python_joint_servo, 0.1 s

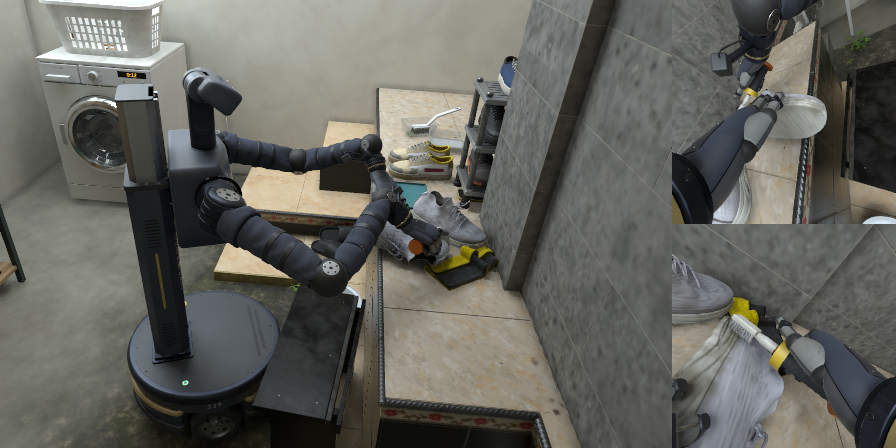R joints 69 48 -62 100 30 -88 77, 649 -302 731, 24 -5 -97, 81 -54 22, 0, tips 65 96 78, 21 42 88, 5 38 83, -11 39 76, -29 41 68. L joints 71 5 -49 72 76 -81 -25, 573 -88 755, -1 -9 -100, -17 98 -8, 29, tips 55 -104 74, 27 -143 96, 4 -153 102, -18 -145 97, -40 -123 85. Torso joints 399. Base. Camera -11 -1355 1564, 28 80 -53, 95 -29 6
right.servo_j([1.200, 0.833, -1.077, 1.747, 0.520, -1.543, 1.340])
right.gripper.move(0.000)
right.move_thumb(0.065, 0.096, 0.078)
right.move_index(0.021, 0.042, 0.088)
right.move_middle(0.005, 0.038, 0.083)
right.move_ring(-0.011, 0.039, 0.076)
right.move_little(-0.029, 0.041, 0.068)
left.servo_j([1.235, 0.091, -0.849, 1.264, 1.328, -1.422, -0.432])
left.gripper.move(0.029)
left.move_thumb(0.055, -0.104, 0.074)
left.move_index(0.027, -0.143, 0.096)
left.move_middle(0.004, -0.153, 0.102)
left.move_ring(-0.018, -0.145, 0.097)
left.move_little(-0.040, -0.123, 0.085)
torso.move(0.399)
base.move(0.000, 0.000, 0.000)

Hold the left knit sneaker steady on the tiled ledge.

right.servo_j([1.254, 0.765, -1.064, 1.596, 0.613, -1.594, 1.248])
right.move_thumb(0.064, 0.095, 0.080)
right.move_index(0.021, 0.040, 0.082)
right.move_middle(0.005, 0.038, 0.077)
right.move_ring(-0.011, 0.038, 0.073)
right.move_little(-0.029, 0.041, 0.066)
left.servo_j([1.245, 0.079, -0.866, 1.235, 1.326, -1.447, -0.431])
left.gripper.move(0.027)
left.move_index(0.028, -0.143, 0.097)
left.move_middle(0.004, -0.150, 0.106)
left.move_ring(-0.018, -0.138, 0.105)
